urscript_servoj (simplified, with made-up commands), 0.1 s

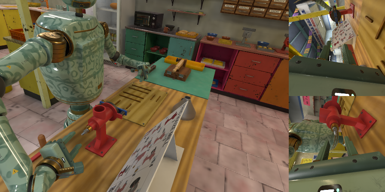R joints 80 89 -121 71 -55 127 -119, 253 -467 152, -5 98 -19, 44 -15 -89, 43. L joints 7 43 -16 103 155 -82 1, 369 158 152, 1 -100 0, 39 0 -92, 34. Torso joints 371. Base. Camera 531 -853 622, -10 85 -51, 98 18 10
right: servoj([1.4004, 1.5579, -2.1091, 1.2420, -0.9546, 2.2237, -2.0846])
right: rq_move(155)
left: servoj([0.1259, 0.7474, -0.2787, 1.7934, 2.7033, -1.4297, 0.0205])
left: rq_move(176)
set_torso([0.371])
set_base([0.000, 0.000, 0.0000])

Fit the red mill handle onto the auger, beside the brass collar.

right: servoj([1.3977, 1.6004, -2.0982, 1.2600, -0.9787, 2.1782, -1.9463])
right: rq_move(159)
set_base([0.000, 0.000, 0.0001])
